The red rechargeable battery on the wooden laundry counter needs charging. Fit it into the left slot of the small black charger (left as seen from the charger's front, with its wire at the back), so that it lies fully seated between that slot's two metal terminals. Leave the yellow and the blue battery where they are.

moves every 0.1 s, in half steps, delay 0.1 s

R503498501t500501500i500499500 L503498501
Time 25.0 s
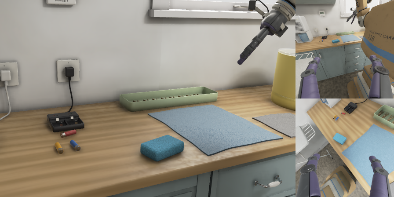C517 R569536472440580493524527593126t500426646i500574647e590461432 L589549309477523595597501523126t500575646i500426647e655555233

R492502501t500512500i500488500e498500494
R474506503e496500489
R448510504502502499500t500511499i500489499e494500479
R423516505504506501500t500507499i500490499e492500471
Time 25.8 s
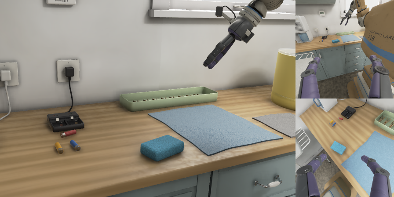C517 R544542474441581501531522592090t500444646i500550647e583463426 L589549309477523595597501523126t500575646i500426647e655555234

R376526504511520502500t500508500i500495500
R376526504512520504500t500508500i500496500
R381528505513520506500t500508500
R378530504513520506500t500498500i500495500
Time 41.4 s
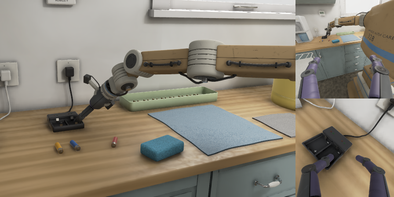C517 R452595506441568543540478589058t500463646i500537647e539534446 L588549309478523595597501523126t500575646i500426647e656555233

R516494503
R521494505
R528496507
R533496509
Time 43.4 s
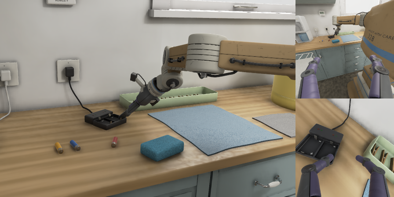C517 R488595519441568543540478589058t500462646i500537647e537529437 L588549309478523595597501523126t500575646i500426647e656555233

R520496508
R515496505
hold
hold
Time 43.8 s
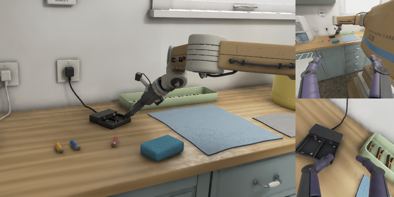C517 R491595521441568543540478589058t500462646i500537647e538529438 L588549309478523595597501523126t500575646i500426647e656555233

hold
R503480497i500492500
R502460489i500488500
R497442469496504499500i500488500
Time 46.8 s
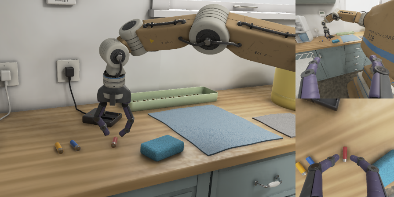C517 R481593466501599514600500497027t500478646i500521646e540515442 L588549309477523595597501523126t500575646i500426647e656555233

R503508497
R503508497
R503508497
R505508496
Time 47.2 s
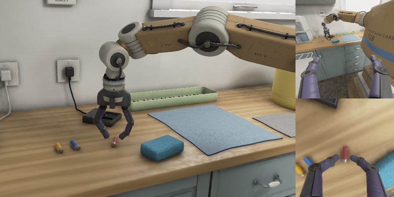C517 R481595466501599514600500497027t500478646i500521646e540516441 L588549309477523595597501523126t500575646i500426647e656555233

R506508498
R506508498
R504508499
R504506499
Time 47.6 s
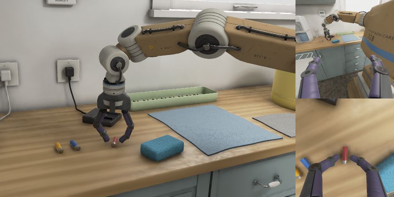C517 R481598465501599514600500497027t500478646i500521646e539517441 L588549309478523595597501523126t500575646i500426647e656555233

R504506501
R504504501
R504496499t500499500
Ri500501501
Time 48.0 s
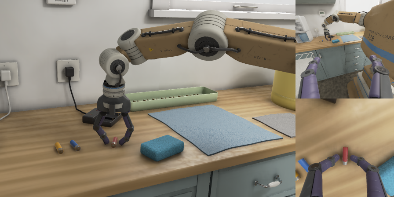C517 R481599465500599514600500497027t500478646i500521646e539519441 L589549309477523595597501523126t500575646i500426647e656555233

R504496501
hold
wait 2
Rt500503500i500496500
Rt500504500i500495500
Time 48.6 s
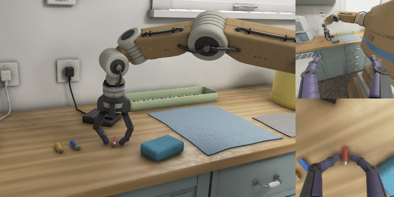C517 R481599465501599514600500497028t500477646i500522647e539518441 L588549309477523595597501523126t500575646i500426647e656555233

Rt500504500i500495500
Rt500504500i500495500
Rt500504500i500495500
Rt500504500i500495500
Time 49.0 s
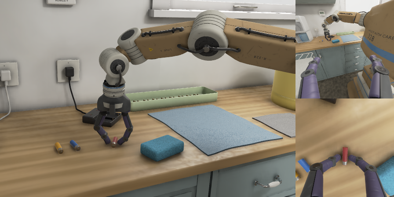C517 R481599466501599514600500497019t500482646i500517647e539518441 L588549309478523595597501523126t500575646i500426647e656555233

Rt500504500i500495500
Rt500504500i500495500
Rt500501500i500498499
Rt500504498i500492496
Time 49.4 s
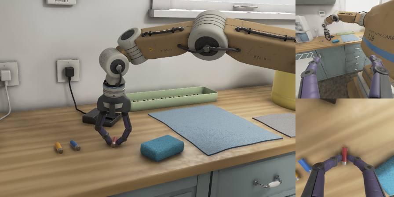C517 R481599465501599514600500497011t500486646i500513647e539518441 L588549309477523595597501523126t500575646i500426647e656555233

R504500499t500508496i500486493
Rt500511495i500484493
Ri500486494
hold
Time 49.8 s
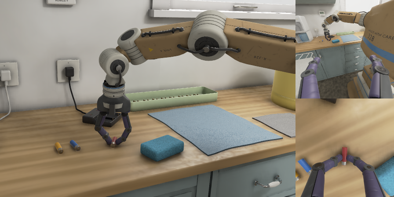C517 R481599465500599514600500497008t500486645i500511646e539519441 L588549309477523595597501523126t500575646i500426647e656555233

R504498501
R504500501
hold
hold
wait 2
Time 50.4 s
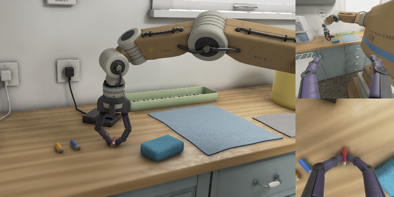C517 R481599465500599514600500497008t500487645i500511646e539519441 L588549309477523595597501523126t500575646i500426647e656555233

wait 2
R504492501
R504486501
R503472503
R505460507501496502500
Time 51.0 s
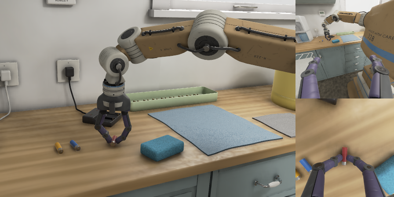C517 R481598466501599514600500497008t500487645i500511646e539518441 L588549309478523595597501523126t500575646i500426647e656555233

R503450520503488503500
R503446531506478506500
R500452542510464509500
R498460547513454512500
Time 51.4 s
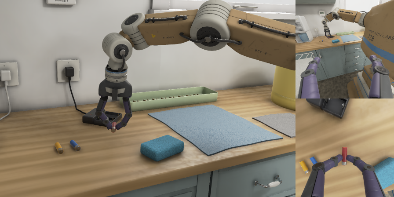C517 R480588471495598517600504508008t500487645i500511646e541513442 L588549309478523595597501523126t500575646i500426647e656555233

R498470552517450513500
R498476552520448514500
R498484554522448513500
R498490554524450513500
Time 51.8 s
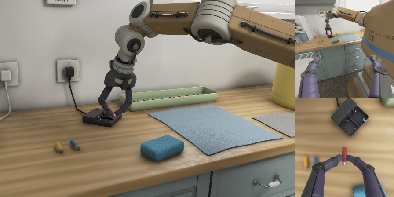C517 R478583482479595524589509545008t500487645i500511646e541509437 L588549309478523595597501523126t500575646i500426647e656555233

R498496558527452511500
R496500559529454511500
R497508556524464508500
R497514550517474507500
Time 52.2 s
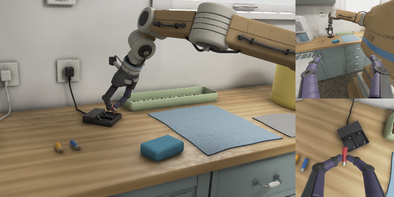C517 R477583495462587531568503573008t500487645i500511646e539513433 L588549309478523595597501523126t500575646i500426647e656555233

R498518535510486503500
R499518522
R502514510
R503510503
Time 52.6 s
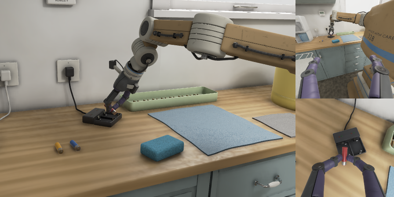C517 R476587502458585533561500579008t500487645i500511646e538518437 L588549309477523595597501523126t500575646i500426647e656555233

hold
hold
R502496499
hold
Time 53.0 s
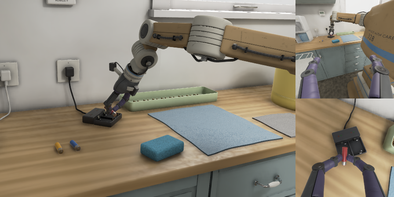C517 R476588502458585533561500579008t500487645i500511646e538520437 L588549309477523595597501523126t500575646i500426647e656555233

hold
hold
R501492502500492500500
R498488507500480500500
R492488513498466501500
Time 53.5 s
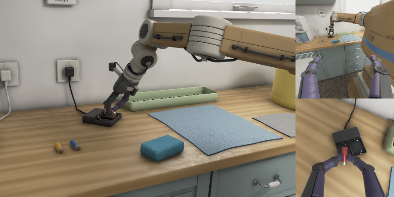C517 R475588502458585532560500580008t500487645i500511646e538520438 L588549309478523595597501523126t500575646i500426647e656555233

R487492517498458501500
R488498515500462500500
R493500511501470502500
R498500505499482503500
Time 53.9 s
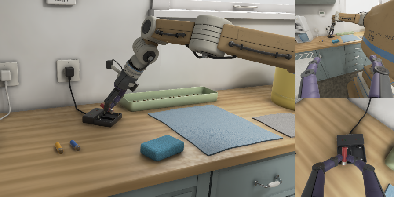C517 R472587505452585520537500593008t500487645i500511646e542520452 L588549309477523595597501523126t500575646i500426647e656555233

R501500502499490503500
R502500499
hold
hold
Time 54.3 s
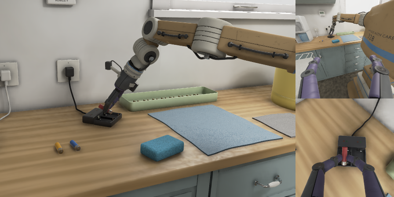C517 R472588506449585515528500596008t500487645i500511646e544522457 L588549309478523595597501523126t500575646i500426647e656555233

hold
hold
Re498516501
R502494499e499526498
R504496499e494530496 Le496498499
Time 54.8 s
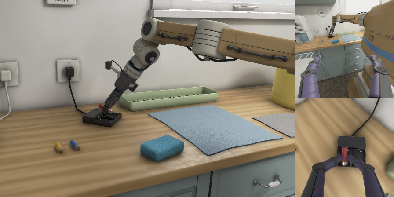C517 R471588506449585515529500596008t500487645i500511646e544523457 L588549309478523595597501523126t500575646i500426647e656555233

R506498498500500500500i500487495e495530491
Re491532488
Re493528488
Re495534487
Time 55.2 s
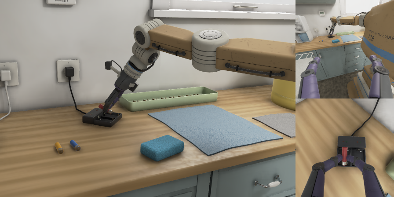C517 R471588506449585515529500596008t500487645i500511646e543529456 L588549309477523595597501523126t500575646i500426647e656555233

Re495544485
Re497548486
Re500550489
Re507556495
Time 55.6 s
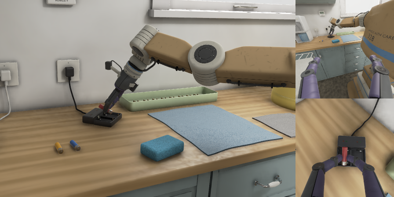C517 R472588506449585515529500596008t500487645i500511646e542537453 L588549309477523595597501523126t500575646i500426647e656555233

Re510558498
R504498499e509540501
R504500499e506524500
R503502501e504512499
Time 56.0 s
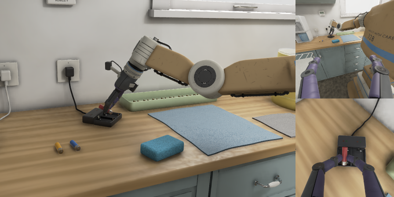C517 R472589506450585515529500596008t500487645i500511646e544548453 L588549309477523595597501523126t500575646i500426647e656555233

R503504501
R504504499
R504504499
R504504499
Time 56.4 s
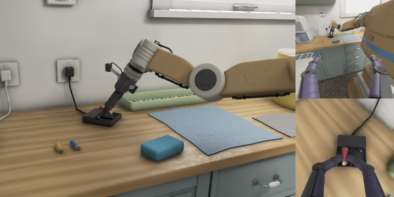C517 R472590506449585515529500596008t500487645i500511646e545550453 L588549309478523595597501523126t500575646i500426647e656555233

R504504499
R504504499
R502504499
R504504499
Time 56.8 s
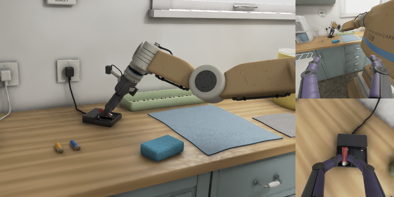C517 R472592506449585515529500596008t500487645i500511646e545551453 L588549309478523595597501523126t500575646i500426647e656555233

R504502499
R504502499
R504504499
R504504499
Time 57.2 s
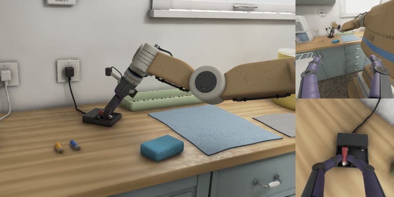C517 R472594506449585515528500596008t500487645i500511646e545551452 L588549309477523595597501523126t500575646i500426647e656555233

R504504499
R504504499
R502504499501500497500
R502502499500498494500
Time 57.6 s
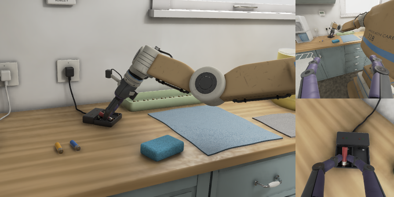C517 R472596506449585515529500596008t500487645i500511646e545552452 L588549309477523595597501523126t500575646i500426647e656555233

R502502499497498491500
R502502499497500491500
R502504499497500491500
R502506499497500491500
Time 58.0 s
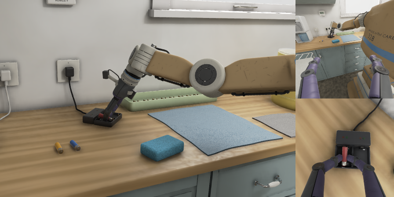C517 R471596506455588513528500596008t500487645i500511646e545548455 L589549309477523595597501523126t500575646i500426647e656555233

R502504499497500492500
R501502497498500494500
R502502499498500494500
R504504499
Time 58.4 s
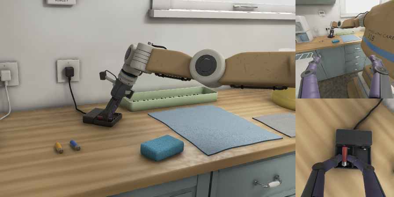C517 R471597506460591512528500596008t500487645i500511646e545542458 L588549309477523595597501523126t500575646i500426647e656555234

hold
hold
R504500499t500506497i500492497
Rt500501500i500499500
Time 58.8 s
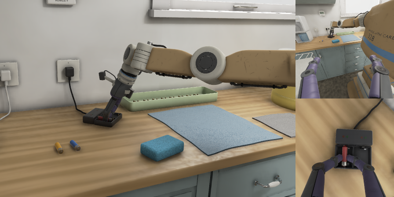C517 R471597506461591512528500596008t500487645i500511646e545540459 L588549309477523595597501523126t500575646i500426647e656555233

R504498499t500498500i500502500
R504494499t500499500
R502490499
R502486499i500501500
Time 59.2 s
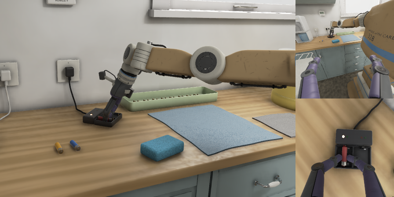C517 R471597506461591511528500596011t500485645i500512646e545540459 L588549309478523595597501523126t500575646i500426647e656555234

R502484499
R502484499t500501500i500501500
R502488499t500500501i500502500
Ri500502501
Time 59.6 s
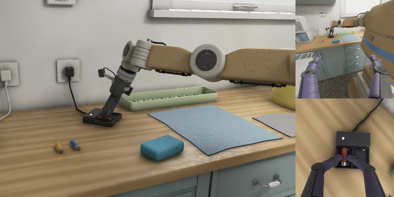C517 R471595507461591511528500596011t500485645i500513646e545538459 L588549309477523595597501523126t500575646i500426647e656555233

Rt500499501
Rt500499500i500501501
Rt500505500i500495500
hold
Rt500505500i500494500
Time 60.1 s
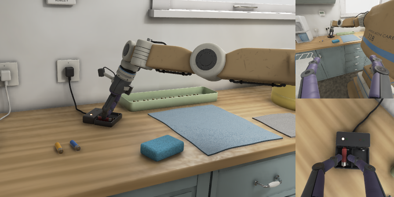C517 R470595507461591511528500596010t500487646i500513647e545538460 L588549309477523595597501523126t500575646i500426647e656555233

Rt500505500i500495500
Rt500505500i500495500
Rt500503500i500497500
Rt500504498i500494497
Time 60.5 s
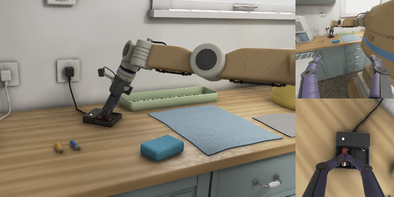C517 R470595507461591511528500596000t500492647i500508647e545538460 L588549309477523595597501523126t500575646i500426647e656555233

Rt500508496i500489495
R504498499t500505498i500492497
R506500498t500506498i500491497
R505500496t500505498i500492497
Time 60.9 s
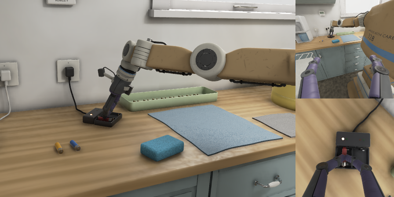C517 R470595507461591511528500596000t500494646i500506646e545538460 L588549309478523595597501523126t500575646i500426647e656555233

R503502497
R503504497
R504506499
R504498499
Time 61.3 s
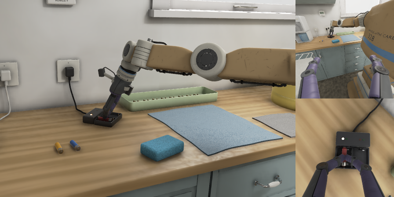C517 R470595507460591512528500596000t500494646i500506647e545538460 L589549309477523595597501523126t500575646i500426647e656555233

hold
hold
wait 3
R504496499
R506488500t500502498i500495497
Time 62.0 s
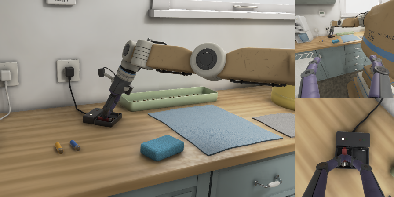C517 R470595507461591511528500596000t500493646i500506646e545538460 L588549309477523595597501523126t500575646i500426647e656555233

R508478504503500501500t500490500i500509500
R510472509507502508500t500482500i500522500
R514472514512502515500t500478501i500526501
R516480515517502517500t500482500
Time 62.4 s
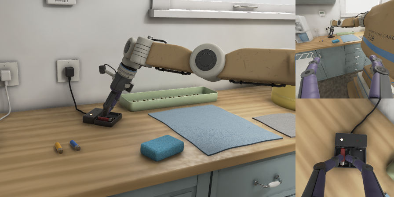C517 R471591508459590513529499596011t500485646i500512646e545539459 L588549309478523595597501523126t500575646i500426647e656555233

R515486518519502518500t500490500i500510500
R516488520520504520500
R518490519518504521500
R518494519518504519500
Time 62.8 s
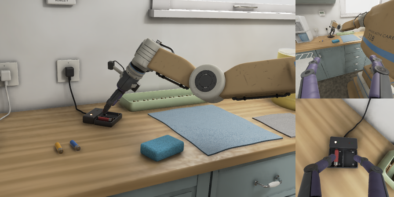C517 R473588513447581525531491595047t500468646i500531647e545552452 L588549309478523595597501523126t500575646i500426647e656555233

R516496520520504520500
R514498521520504520500
R516500522519504518500
R517504524517504517500
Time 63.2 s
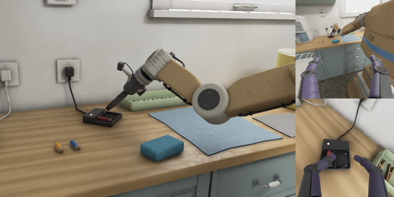C517 R476588517436568536535483592048t500468646i500532647e547563444 L588549309478523595597501523126t500575646i500426647e656555233

R517508524514504514500
R513514519510502509500
R509518514
R506522506
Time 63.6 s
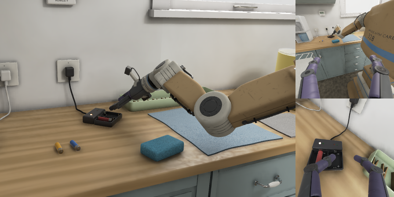C517 R478590522431558544539478590048t500468646i500532647e547567438 L588549309478523595597501523126t500575646i500426647e656555233

R504520501
R502516499
R502512499
R500504494
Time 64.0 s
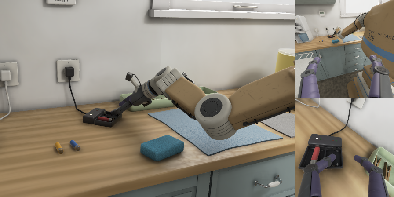C517 R479595523431557544539478589048t500468646i500532647e548568438 L588549309477523595597501523126t500575646i500426647e656555233

R496498489
R489496483
R483496476
R477496472
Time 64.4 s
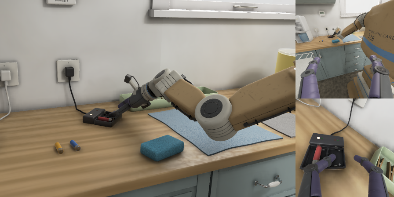C517 R477596521431557544539478589048t500468646i500532647e548568436 L588549309477523595597501523126t500575646i500426647e656555233

R473496472
R471496474t500499500
R470496475
R470496477
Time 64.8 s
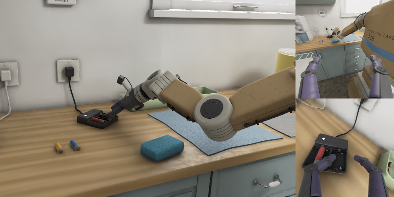C517 R472596516431557544539478589047t500468646i500532647e547567434 L588549309477523595597501523126t500575646i500426647e656555233

R474496482t500499500
R480496486
R488496491t500498500
Rt500499500
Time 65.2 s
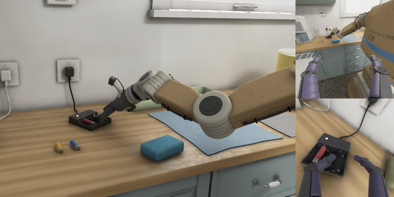C517 R465596512431557544539478589048t500468646i500532647e545565433 L588549309477523595597501523126t500575646i500426647e656555233

R501496497
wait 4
R502496499
Rt500500501
hold
hold
hold
R497496497t500499500
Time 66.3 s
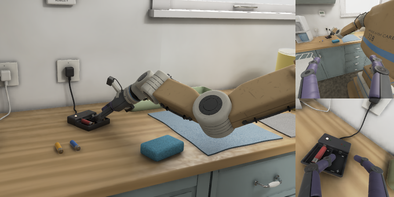C517 R465596511431557544539478589048t500468647i500532647e545564433 L588549309477523595597501523126t500575646i500426647e656555233

R491496493
R485496488
R478496487
R471496485t500499499
